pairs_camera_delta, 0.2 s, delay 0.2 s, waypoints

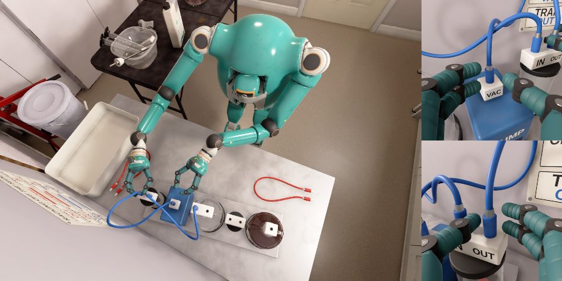R -290 207 837, 14 91 -38, -99 16 2, 23, tips 0 -21 146, 12 19 146, -12 19 147. L -123 194 834, -59 80 -10, -76 -52 39, 23, tips 0 21 146, 12 -19 146, -12 -19 147. Base. Camera 1006, -10 -41 -90

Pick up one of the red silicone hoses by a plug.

R: position x=+2 y=+1 z=+2 rotation rx=-0.1 ry=-0.4 rz=+0.1 grip=-1 thumb thumb_x=+0 thumb_y=+0 thumb_z=+0 index index_x=+0 index_y=+1 index_z=+0 middle middle_x=+0 middle_y=+1 middle_z=+0 | L: position x=-1 y=+0 z=+0 rotation rx=-0.2 ry=+0.1 rz=+0.1 thumb thumb_x=+0 thumb_y=+0 thumb_z=+0 index index_x=+0 index_y=-1 index_z=+1 middle middle_x=+0 middle_y=-1 middle_z=+0 | base forward=-1 left=+0 turn_left=+0.0
